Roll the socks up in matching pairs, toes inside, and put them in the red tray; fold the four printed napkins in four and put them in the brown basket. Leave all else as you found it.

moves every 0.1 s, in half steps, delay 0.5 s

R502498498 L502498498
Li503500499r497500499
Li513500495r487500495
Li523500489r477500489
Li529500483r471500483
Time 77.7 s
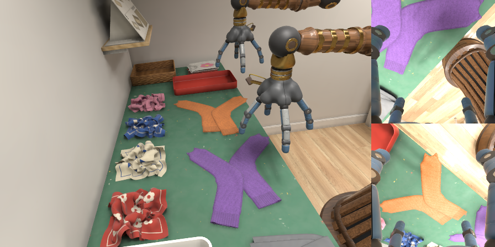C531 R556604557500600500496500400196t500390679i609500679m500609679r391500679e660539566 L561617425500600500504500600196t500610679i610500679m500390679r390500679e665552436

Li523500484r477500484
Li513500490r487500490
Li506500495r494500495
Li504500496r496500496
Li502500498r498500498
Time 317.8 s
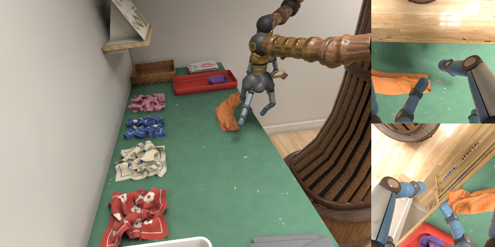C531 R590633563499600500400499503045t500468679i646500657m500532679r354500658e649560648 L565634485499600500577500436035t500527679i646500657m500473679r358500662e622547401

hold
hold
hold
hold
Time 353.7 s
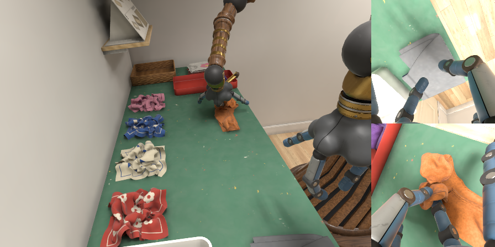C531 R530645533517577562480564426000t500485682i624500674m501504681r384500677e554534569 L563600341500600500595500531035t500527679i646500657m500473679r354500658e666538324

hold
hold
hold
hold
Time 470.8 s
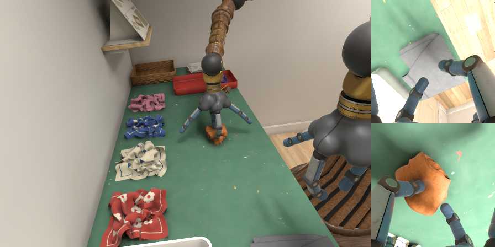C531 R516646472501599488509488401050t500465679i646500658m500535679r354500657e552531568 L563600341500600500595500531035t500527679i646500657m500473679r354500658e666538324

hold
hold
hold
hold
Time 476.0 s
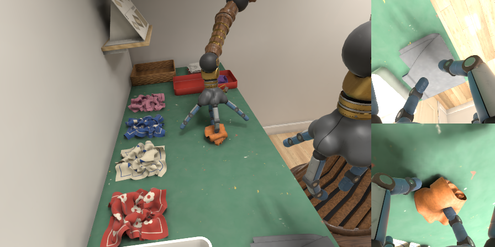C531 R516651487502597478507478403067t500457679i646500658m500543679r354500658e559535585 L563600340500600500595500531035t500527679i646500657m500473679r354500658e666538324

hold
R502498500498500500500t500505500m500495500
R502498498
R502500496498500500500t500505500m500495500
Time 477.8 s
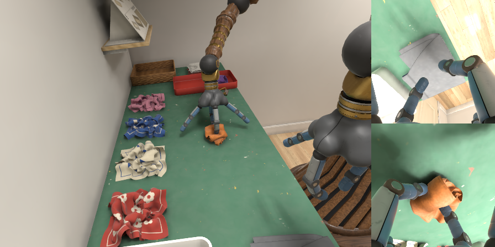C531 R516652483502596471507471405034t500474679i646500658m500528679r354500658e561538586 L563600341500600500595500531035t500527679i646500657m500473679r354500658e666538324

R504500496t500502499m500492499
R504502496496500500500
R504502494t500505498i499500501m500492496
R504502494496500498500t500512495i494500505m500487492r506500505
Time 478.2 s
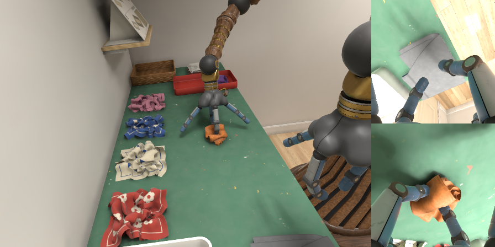C531 R516652482502595468507468406025t500479680i646500658m500523680r354500658e562539586 L563600341500600500595500531035t500527679i646500657m500473679r354500658e666538324

R504502494t500516492i492500506m500481488r508500506
R502502496498500500500i492500506r508500506
R502500498i492500506r508500506
Ri492500506r508500506
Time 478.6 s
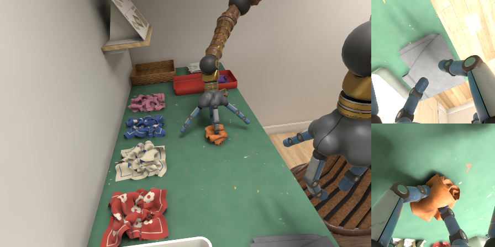C531 R516652481502594466507466406021t500479680i646500658m500519681r354500658e562540586 L563600341500600500595500531035t500527679i646500657m500473679r354500658e666538324

Ri492500505r508500505
Ri492500505r508500505
Ri492500505r508500505
Ri492500505r508500505
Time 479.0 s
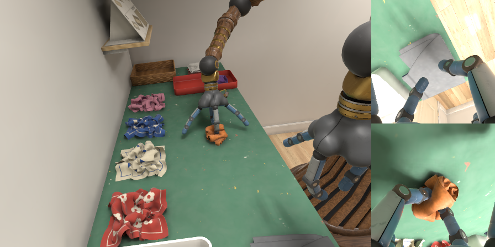C531 R516652480503593464507464407010t500485677i638500664m501515677r362500664e563541586 L563600340500600500595500531035t500527679i646500657m500473679r354500658e666538324

Ri491500504r509500504
R504498500i493500504r508500504
R504490498504500502500i494500503r506500503
R502482498510500501500
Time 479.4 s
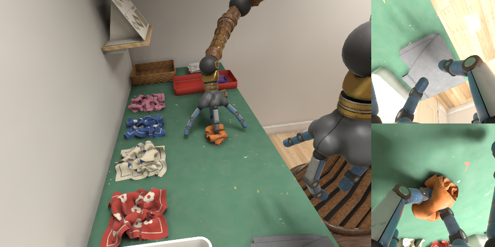C531 R516652480503593464507464407010t500485677i628500671m501515677r372500670e563541586 L563600341500600500595500531035t500527679i646500657m500473679r354500658e666538324

R502476496512498501500
R502474496512498501500e474468473
R502476498514500501500
R500476498514500501500
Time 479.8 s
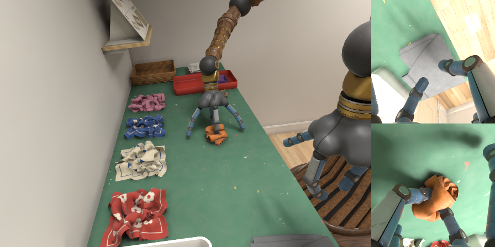C531 R516652480503594465507465407010t500485677i618500676m501515677r382500676e562540586 L563600341500600500595500531035t500527679i646500657m500473679r354500658e666538324

R502476498512498501500
R502474498512498501500
R502472504512498501500
R501468510510498499500
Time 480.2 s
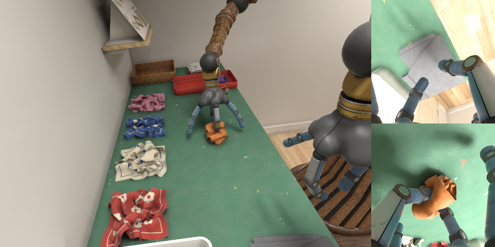C531 R516647479502596473508473404010t500485677i616500677m501514677r384500677e557534582 L563600340500600500595500531035t500527679i646500657m500473679r354500658e666538324

R499466512508498500500
R499466512508496502500
R501468512510496501500e485468485
R501468512510498501500
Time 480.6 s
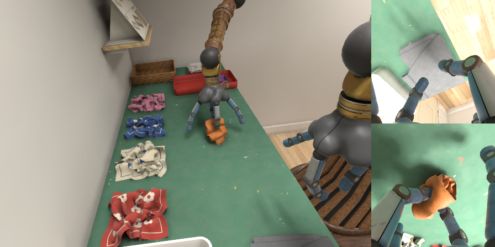C531 R516642479501599483509483402010t500485678i616500677m501514677r384500677e554528578 L563600341500600500595500531035t500527679i646500657m500473679r354500658e666538324

R501466512510498501500
R501466512508496500500
R499468512508496500500
R499470512508498502500m499486492
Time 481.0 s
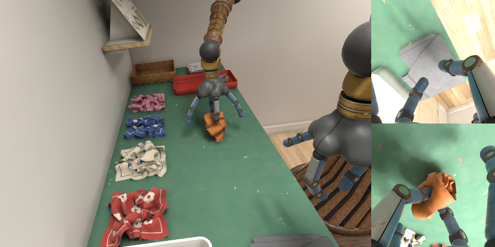C531 R516635481501599490511490401010t500485678i616500677m501514677r384500677e551522577 L563600341500600500595500531035t500527679i646500657m500473679r354500658e666538324

R502480508
R502492504504500500500
hold
hold
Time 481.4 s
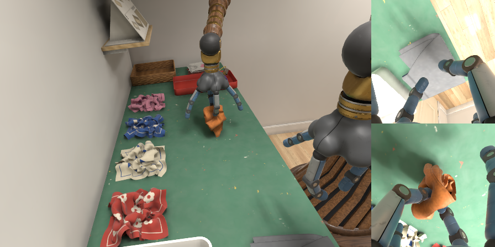C531 R515628484500600496514496401009t500485678i616500677m501514677r384500677e550516576 L563600340500600500595500531035t500527679i646500657m500473679r354500658e666538324

hold
hold
hold
hold
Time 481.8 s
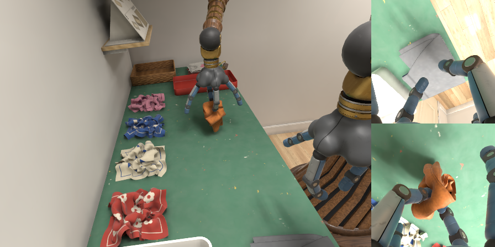C531 R515625485500600500514500401009t500485678i616500677m501514677r384500677e549514576 L563600341500600500595500531035t500527679i646500657m500473679r354500658e666538324

hold
hold
hold
hold
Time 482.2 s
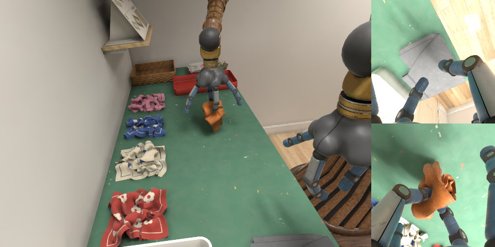C531 R515625485500600500514500401009t500485678i616500677m501514677r384500677e549514575 L563600341500600500595500531035t500527679i646500657m500473679r354500658e666538324

hold
hold
R498496530502496500500e503490516
R494494560504492502500e506484532
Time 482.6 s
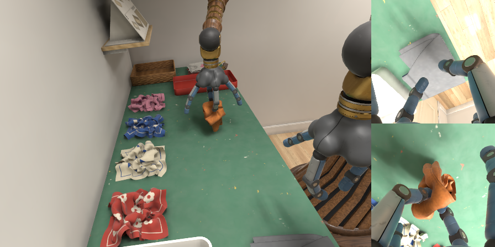C531 R515625485500600500514500401009t500485678i616500677m501514677r384500677e549514575 L563600340500600500595500531035t500527679i646500657m500473679r354500658e666538324

R490494573504492502500e508482540
R492494571504492502500
R492492571504492502500
R492492569506492500500
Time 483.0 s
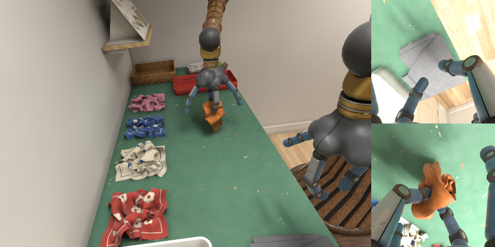C531 R515625486500600501515501401009t500485678i616500677m501514677r384500677e549513577 L563600340500600500595500531035t500527679i646500657m500473679r354500658e666538324

R492494569506492500500e510482531
R490494569506492502500e510482529
R490494571506494502500e514484535
R492494571504494502500e514486533
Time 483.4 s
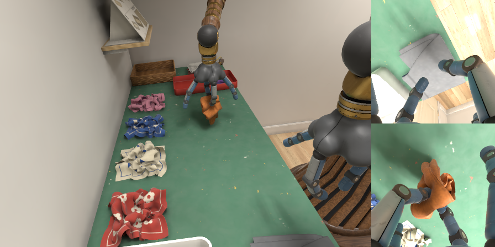C531 R513624501498600504521504402009t500485678i616500677m501514677r384500677e552509587 L563600341500600500595500531035t500527679i646500657m500473679r354500658e666538324

R492494569506492502500e514484531
R492494571506492502500e514486529
R492494571506492502500e516486531
R490494569504492502500e518486533
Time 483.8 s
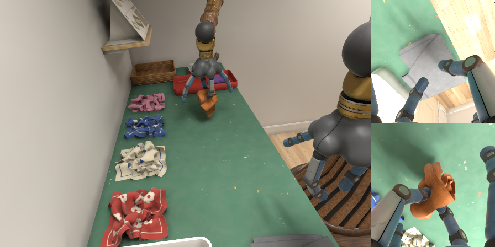C531 R510622516497600508527508404009t500485678i616500677m500514677r384500677e555505596 L563600340500600500595500531035t500527679i646500657m500473679r354500658e666538324

R490492569504492502500e516482529
R492492569506492502500
R492494569506492502500
R492494571506492502500
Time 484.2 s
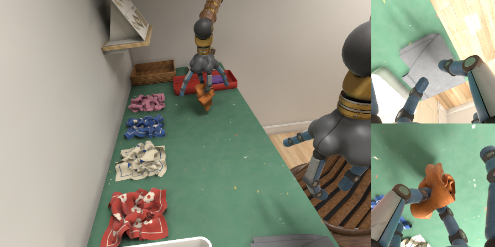C531 R508621531496599511532512406009t500485678i616500677m500514677r384500677e559501604 L563600341500600500595500531035t500527679i646500657m500473679r354500658e666538324

R494498566504492502500e518488525
R494502564504492502500e515490521
R494502562504492502500e520494525
R496502562504494504500e520494525
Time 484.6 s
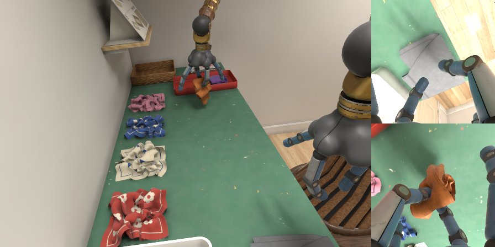C531 R506620546494599514538516409009t500485678i616500677m500514677r384500677e563498611 L563600341500600500595500531035t500527679i646500657m500473679r354500658e666538324

R496502562504494504500e517496521
R496504562504492502500e519496523
R494502562504492502500e517494519
R496504562504492502500e521496523
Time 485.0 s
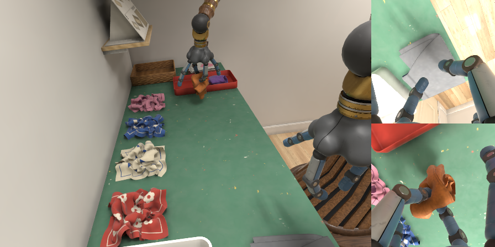C531 R504620561492598517544519412009t500485678i616500677m500514677r384500677e568495618 L563600341500600500595500531035t500527679i646500657m500473679r354500658e666538324

R494500562502492504500e519494521
R498506562504492504500e519496519
R494500562504492504500e517494517
R494502562504492502500
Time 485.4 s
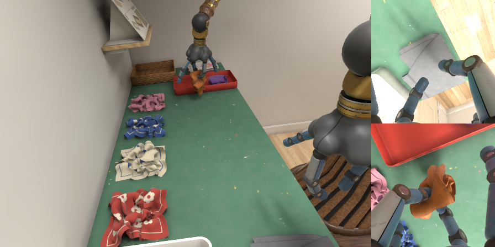C531 R503621575489598519548522415009t500485678i616500677m500514677r384500677e573494623 L563600341500600500595500531035t500527679i646500657m500473679r354500658e666538324

R498506562504492502500
R494500564504492504500
R496502562502492504500
R496502560502492504500e527514522
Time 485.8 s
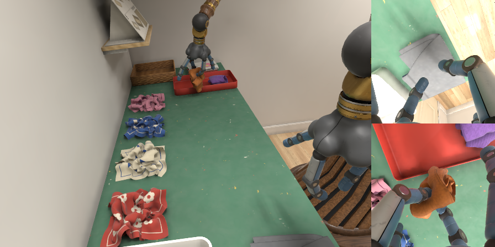C531 R501621588486597521553525419009t500485678i616500677m499514677r384500677e577491628 L563599341500600500595500531035t500527679i646500657m500473679r354500658e666537324

R494502560504492504500e532524524
R495502556504494502500e525520519
R498502536502496502500
R499500512
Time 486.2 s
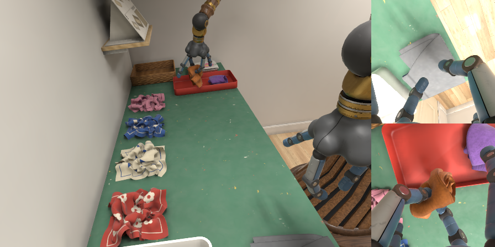C531 R500623602483596522558528423009t500485678i616500677m499514677r384500677e583492632 L563600341500600500595500531035t500527679i646500657m500473679r354500658e666538324

hold
hold
hold
hold
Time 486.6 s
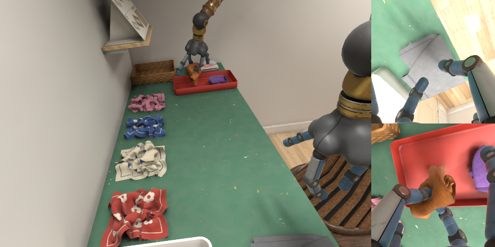C531 R498624615481595523561530427009t500485678i616500677m499513677r384500677e588495637 L563600341500600500595500531035t500527679i646500657m500473679r354500658e666538324

hold
R502500500
hold
hold
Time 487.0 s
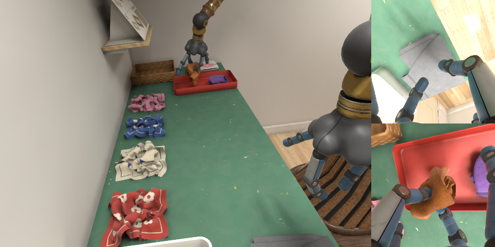C531 R498624615480595523561531427009t500485678i616500677m499513677r384500677e588495637 L563600341500600500595500531035t500527679i646500657m500473679r354500658e666538324

hold
hold
hold
hold
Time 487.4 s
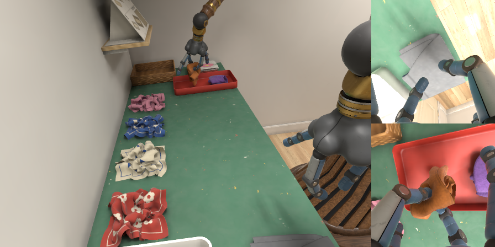C531 R498624615480595523561531427009t500485678i616500677m499513677r384500677e588496637 L563600341500600500595500531035t500527679i646500657m500473679r354500658e666538324

hold
hold
hold
hold
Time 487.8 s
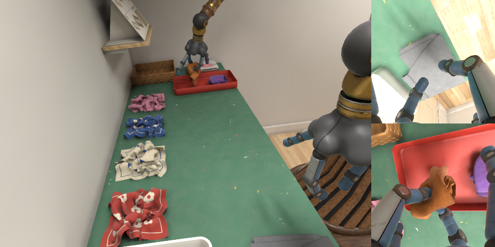C531 R498624615480595523561531427009t500485678i616500677m499513677r384500677e588496637 L563600341500600500595500531035t500527679i646500657m500473679r354500658e666538324

hold
hold
hold
hold
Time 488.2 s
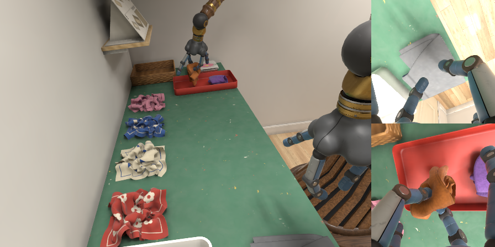C531 R498624615480595523561531427009t500485678i616500677m499513677r384500677e588496637 L563600341500600500595500531035t500527679i646500657m500473679r354500658e666538324

hold
hold
hold
hold
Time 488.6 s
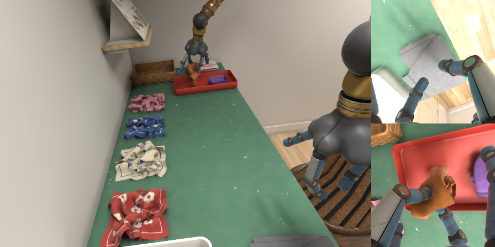C531 R498624615480595523561531427009t500485678i616500677m499513677r384500677e588496637 L563600341500600500595500531035t500527679i646500657m500473679r354500658e666538324

R502508502500500498500
R502518504498500498500
R502522504496500498500
R502520504496500496500
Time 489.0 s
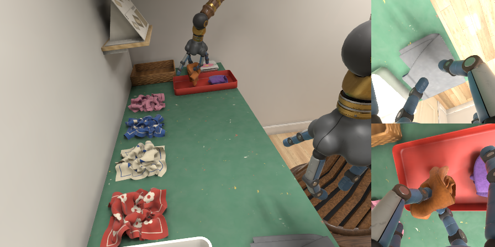C531 R498624615480595523561531427009t500485678i616500677m499513677r384500677e588496637 L563600341500600500595500531035t500527679i646500657m500473679r354500658e666538324

R500520502
R498520504498500498500
R496516508496500498500
R491510515
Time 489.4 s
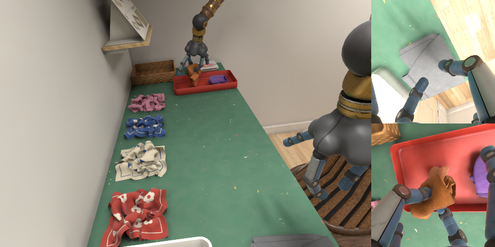C531 R498627615481596522562529427009t500485678i616500677m499513677r384500677e588498636 L563600341500600500595500531035t500527679i646500657m500473679r354500658e666538324

R489508517498500498500
R489510515
R489510515498500498500
R489508515496500498500
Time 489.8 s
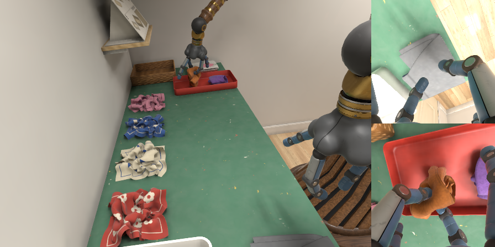C531 R498632616483597520562526426009t500485678i616500677m499514677r384500677e587502635 L563600341500600500595500531035t500527679i646500657m500473679r354500658e666538324

R489508517
R489510517498500500500e485512487
R489510517e485514487
R489506515500500498500
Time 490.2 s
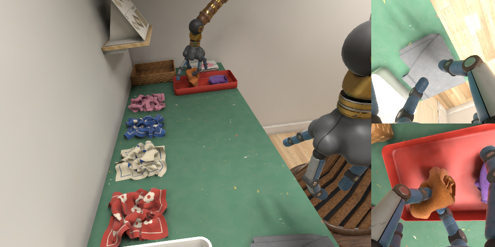C531 R495634619485597518563523426009t500485678i616500677m499514677r384500677e586506634 L563600341500600500595500531035t500527679i646500657m500473679r354500658e666538324

R489508513498498498500
R489508515
R491508517500500500500
R491508515
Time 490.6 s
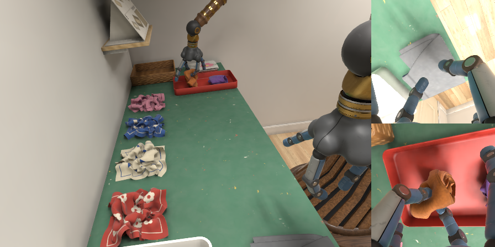C531 R492637623486598516563521425009t500485678i616500677m499514677r384500677e585508633 L563600341500600500595500531035t500527679i646500657m500473679r354500658e666538324

R489508515498500500500
R489508515
R489508515500500500500
R491510515
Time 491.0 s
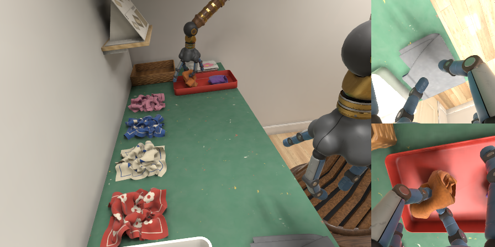C531 R489639626487598515564519425009t500485678i616500677m499514677r384500677e584512631 L563600341500600500595500531035t500527679i646500657m500473679r354500658e666538324

R495510510504500504500
R498510504508500508500
R502510500511500509500
R502508500511500509500
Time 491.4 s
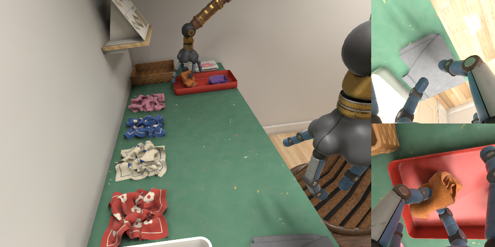C531 R487641629488598513564518425009t500485678i616500677m499514677r384500677e582515628 L563600341500600500595500531035t500527679i646500657m500473679r354500658e666538324

R502504500
hold
hold
hold
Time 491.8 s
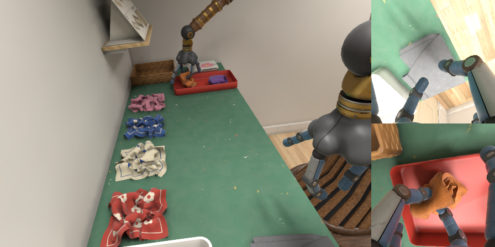C531 R485644631485597517563523426009t500485678i616500677m499514677r384500677e582516628 L563600341500600500595500531035t500527679i646500657m500473679r354500658e666538324

hold
R510498495508498508500e515512509
R515498491515498515500e527514518
R517496489517498517500e521508515
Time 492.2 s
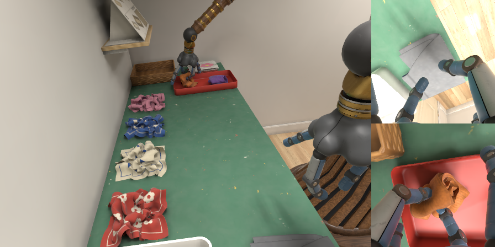C531 R485645631482596521562528427009t500485678i616500677m499513677r384500677e582516628 L563600341500600500595500531035t500527679i646500657m500473679r354500658e666538324

R517496489519496517500
R517498487519496517500
R517498487517496517500
R517500489515496517500e518530507
R517502491515498515500e528546506
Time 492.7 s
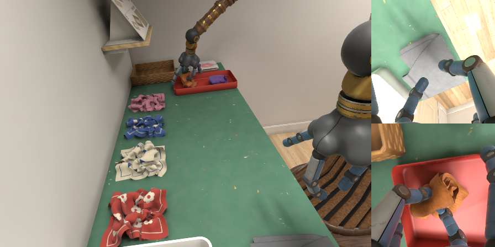C531 R486644630476593528561537430009t500485678i616500677m499513676r384500677e586517631 L563600341500600500595500531035t500527679i646500657m500473679r354500658e666538324

R517504491515498515500e524544503
R517504491515498515500e514534497
R515506491515496513500e510530495
R513506491515496513500
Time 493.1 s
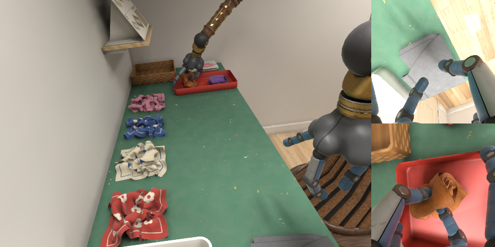C531 R489644628464585539557553438009t500484678i616500677m499513676r384500677e590519634 L563600341500600500595500531035t500527679i646500657m500473679r354500658e666538324

R510502495
hold
hold
hold
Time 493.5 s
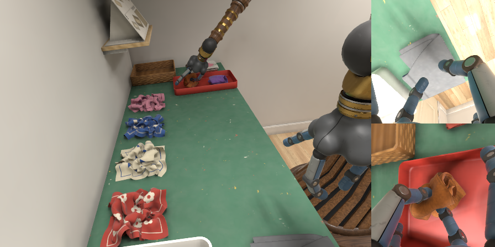C531 R492644626455576547552565445009t500484678i616500677m499513676r384500677e595527634 L563600341500600500595500531035t500527679i646500657m500473679r354500658e666538324

R504498498494502492500t500508495i503500499m501490494r497500499
R504498496485504485500t500497498i514500492m501504499r486500492
R504496494481504481500t500484500i520500488m501519502r476500485
R506496494479502481500t500481501i525500483m501523503r479500486
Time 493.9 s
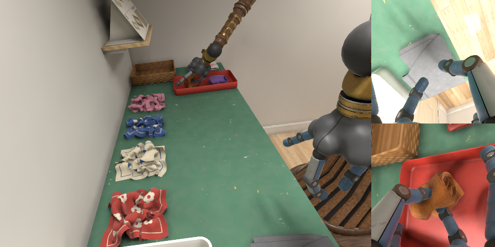C531 R494645625451571550550570449009t500484678i616500677m499513676r384500677e596529634 L563600341500600500595500531035t500527679i646500657m500473679r354500658e666538324

R508496496479502481500t500482501i519500486m500522503r485500490
R508496496481504481500t500492501i511500492m500511502r492500494
R506496494481504481500t500498500m500503500r495500496
R508498494479504481500t500501500m500499500r498500498
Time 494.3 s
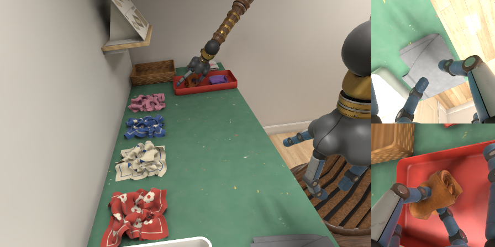C531 R494645624459579545554561442021t500478677i627500671m500518676r372500670e595525635 L563600341500600500595500531035t500527679i646500657m500473679r354500658e666538324

R508500494479504481500r496500496
R506498494479504481500
R506500494479502483500
R506502496479502483500r495500496
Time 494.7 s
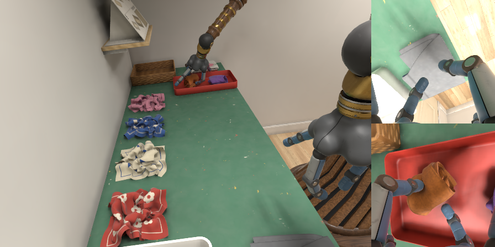C531 R496645622471590533560544433056t500462679i646500657m500538679r357500660e593520635 L563600341500600500595500531035t500527679i646500657m500473679r354500658e666538324

R506498496479504483500
R508496494479504481500r497500497
R506496494479504483500
R504496496481504485500r501500501e481516479
